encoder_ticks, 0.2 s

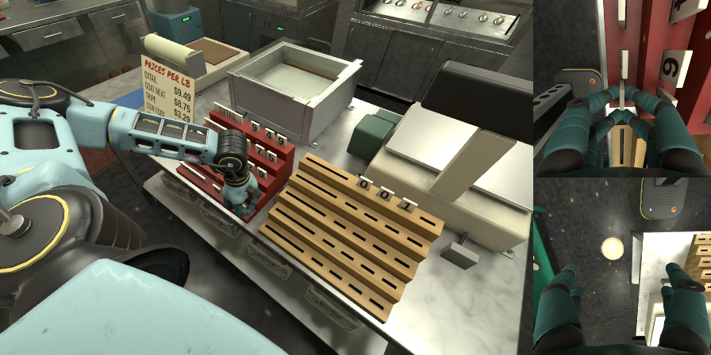R joints 10 117 2 106 -60 94 105, 375 -425 340, 0 0 -100, 0 100 0, 112, tips 19 -66 131, 19 66 131, -19 66 131, -19 -66 131. L joints 97 84 -124 128 -110 66 48, 354 322 47, 8 0 -100, 100 1 8, 0, tips 19 8 130, 19 -9 131, -19 -5 130, -19 5 130. Torso joints 806. Base. Head 39 50. Camera 112 48 602, 50 40 -77, 63 -78 0
2165,3383,2069,3252,1361,3121,3242,112,19,-66,131,19,66,131,-19,66,131,-19,-66,131,3153,3008,640,3504,792,2797,2598,0,19,8,130,19,-9,131,-19,-5,130,-19,5,130,806,0,0,2048,2491,2618

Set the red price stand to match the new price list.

2166,3383,2068,3253,1360,3121,3242,112,19,-66,131,19,66,131,-19,66,131,-19,-66,131,3152,3015,640,3511,783,2794,2601,0,19,3,128,19,-1,127,-19,2,127,-19,-2,127,806,0,0,2048,2491,2618
